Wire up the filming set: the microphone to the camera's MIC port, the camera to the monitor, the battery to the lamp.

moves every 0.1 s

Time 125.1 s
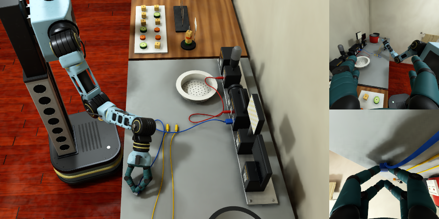C550 R474776383487564424599500484014t518486630i519516631m481505629r481495630e429766473 L469688596511522403402489487112t519566631i519434631m481434631r481566631e414735656

R498494501
R497487501
R493478500
R487470500
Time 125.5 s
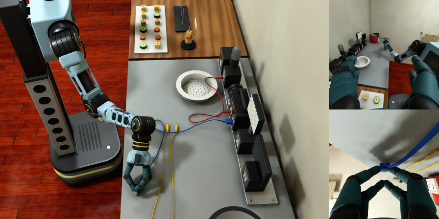C550 R473773383487564424599500484014t518486630i519516631m481505629r481495630e429766473 L469688596511522403402489487112t519566631i519434631m481434631r481566631e414735656

R477464500
R467461499
R459463499
R454466499
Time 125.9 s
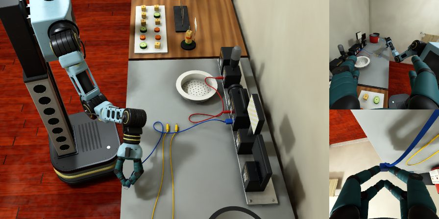C550 R465762382488564424599500484014t518486630i519516631m481505629r481495630e427766471 L469688596511522403402489487112t519566631i519434631m481434631r481566631e414735656

R456472499
R461478499
R473487500
R485493500
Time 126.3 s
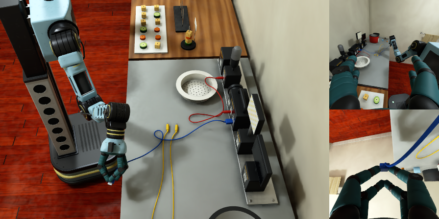C550 R453754382488564424599500484014t518486630i519516631m481505629r481495630e424767470 L469688596511522403401489487112t519566631i519434631m481434631r481566631e414735656

hold
hold
hold
hold
B499497502
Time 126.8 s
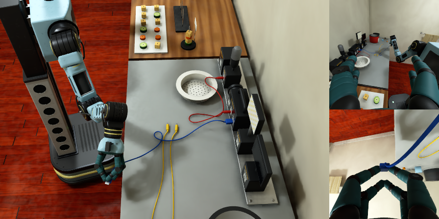C550 R452754382487564424599500484014t518486630i519516631m481505629r481495630e423767470 L469688596511522403402489487112t519566631i519434631m481434631r481566631e414735656

B497490506
B494478512
B492467518
B489457524
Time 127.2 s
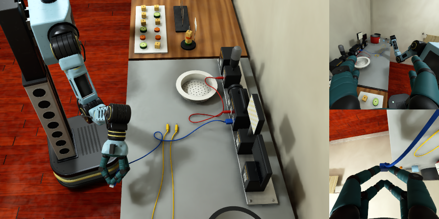C550 R457753377490564424599500487014t518486630i519516631m481505629r481495630e426767463 L467688592514521403402489483112t519566631i519434631m481434631r481566631e411735649

B487449529
B486443532
B485440534
B485439535
